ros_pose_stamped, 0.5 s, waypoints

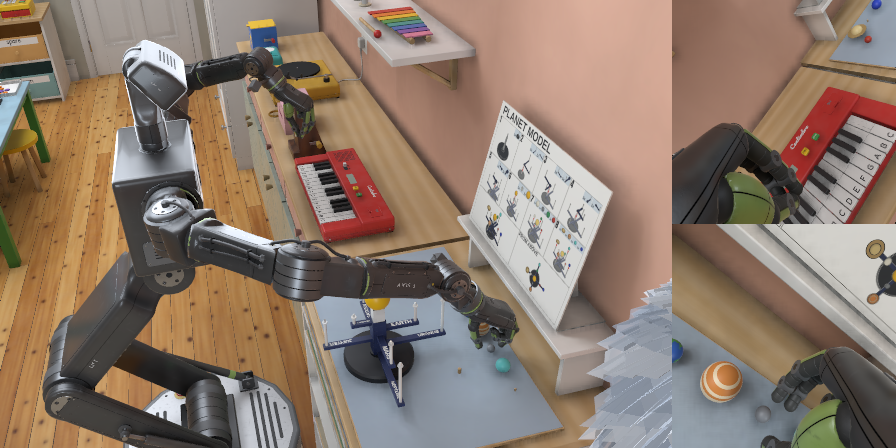R 636 -426 827, 0 0 -100, 100 0 0, 30, tips 15 24 124, 24 70 125, 6 69 125, -10 40 66, -22 39 60. L 390 312 1015, 0 0 -100, -91 42 0, 0, tips 15 -43 124, 24 -51 125, 5 -51 125, -10 -41 61, -22 -40 55. Base. Camera 134 -1364 1802, 17 82 -54, 97 -23 -5
right_pose: {position: {x: 0.6359, y: -0.4256, z: 0.8274}, orientation: {x: -0.708, y: -0.707, z: -0.002, w: 0.001}}
right_gripper: {position: 0.0304}
right_thumb: {thumb_x: 0.0149, thumb_y: 0.0241, thumb_z: 0.1242}
right_index: {index_x: 0.0239, index_y: 0.0696, index_z: 0.1254}
right_middle: {middle_x: 0.0062, middle_y: 0.0695, middle_z: 0.1254}
right_ring: {ring_x: -0.0097, ring_y: 0.0402, ring_z: 0.0659}
right_little: {little_x: -0.0216, little_y: 0.0393, little_z: 0.0597}
left_pose: {position: {x: 0.3903, y: 0.3121, z: 1.0146}, orientation: {x: -0.539, y: 0.842, z: 0.001, w: 0.000}}
left_gripper: {position: 0.0000}
left_thumb: {thumb_x: 0.0149, thumb_y: -0.0426, thumb_z: 0.1238}
left_index: {index_x: 0.0235, index_y: -0.0510, index_z: 0.1253}
left_middle: {middle_x: 0.0055, middle_y: -0.0506, middle_z: 0.1247}
left_ring: {ring_x: -0.0097, ring_y: -0.0413, ring_z: 0.0606}
left_little: {little_x: -0.0216, little_y: -0.0403, little_z: 0.0551}
base: {forward: 0.0000, left: 0.0000, turn_left: 0.000}

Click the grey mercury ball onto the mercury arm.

right_pose: {position: {x: 0.6411, y: -0.4192, z: 0.8142}, orientation: {x: -0.708, y: -0.706, z: -0.001, w: 0.001}}
right_thumb: {thumb_x: 0.0150, thumb_y: 0.0239, thumb_z: 0.1243}
right_index: {index_x: 0.0240, index_y: 0.0698, index_z: 0.1254}
right_middle: {middle_x: 0.0061, middle_y: 0.0699, middle_z: 0.1248}
right_ring: {ring_x: -0.0098, ring_y: 0.0403, ring_z: 0.0666}
right_little: {little_x: -0.0213, little_y: 0.0396, little_z: 0.0593}
left_pose: {position: {x: 0.3905, y: 0.3122, z: 1.0146}, orientation: {x: -0.539, y: 0.843, z: 0.000, w: 0.001}}
left_gripper: {position: 0.0002}
left_thumb: {thumb_x: 0.0151, thumb_y: -0.0452, thumb_z: 0.1230}
left_index: {index_x: 0.0236, index_y: -0.0486, index_z: 0.1249}
left_middle: {middle_x: 0.0063, middle_y: -0.0485, middle_z: 0.1241}
left_little: {little_x: -0.0207, little_y: -0.0401, little_z: 0.0544}
